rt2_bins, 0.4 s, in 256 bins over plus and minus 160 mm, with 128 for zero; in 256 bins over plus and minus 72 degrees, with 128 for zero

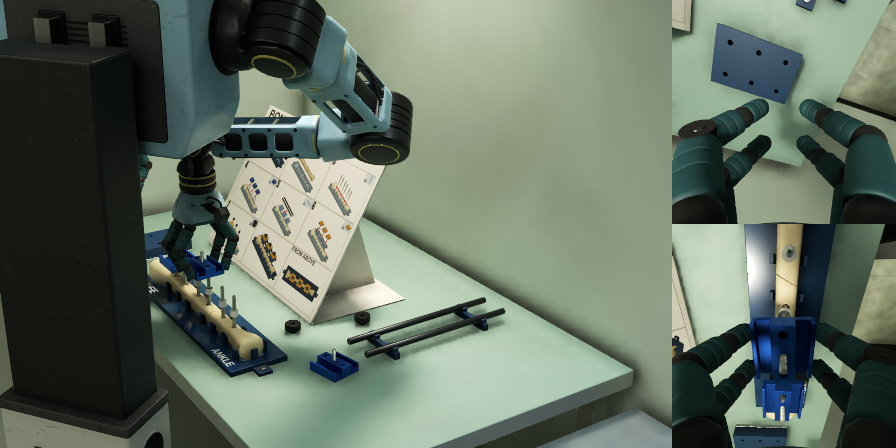R 238 5 102, 0 1 -100, -84 54 0, 47, tips 18 -32 131, 19 31 131, -19 31 131, -19 -32 131. L 423 279 140, 0 -1 -100, -95 30 0, 24, tips 19 20 131, 19 -20 131, -19 -19 131, -19 20 131. Base. Camera -1110 -796 795, 86 36 -37, 38 -92 0

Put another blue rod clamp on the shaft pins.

0 127 128 125 128 128 128 182 128 128 128 128 128 128 128 128 128 128 128 128 128 128 128 128 128 128 199 128 128 128 128 128 128 128 128 128 128 128 128 128 128 128
